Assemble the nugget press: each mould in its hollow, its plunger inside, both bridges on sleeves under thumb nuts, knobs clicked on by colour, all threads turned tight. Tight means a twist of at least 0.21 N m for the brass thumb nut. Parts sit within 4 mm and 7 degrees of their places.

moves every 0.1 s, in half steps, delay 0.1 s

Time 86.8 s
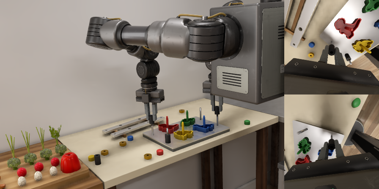C513 R575602573500600500588500453020e606500614 L502603560500600500588500453019e464507520

R500512500 L500512500
R500510500 L501510498
R501508498e495502497 L501510498
R501508498
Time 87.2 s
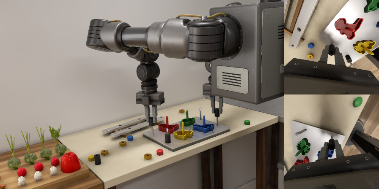C513 R575605573500600500588500453020e606502614 L502605560500600501588501453019e464509520

hold
hold
R500502500 L500502500
R500498500 L502498501
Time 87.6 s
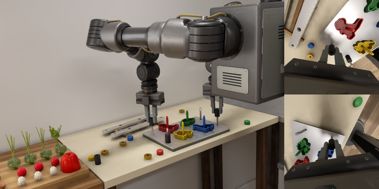C513 R575605573500600500588500453020e605502614 L502605560500600501588501453019e464509520

R500496500 L502496501
hold
R500504500 L501504498
R500510500 L501510498
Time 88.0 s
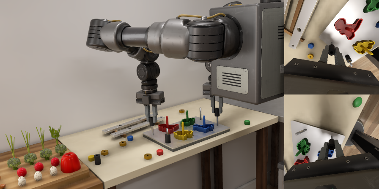C513 R575604573500600500588500453020e605501614 L502604560500600501588500453019e464508520

R500508500 L500510500
hold
hold
hold
R500522500 L500520500
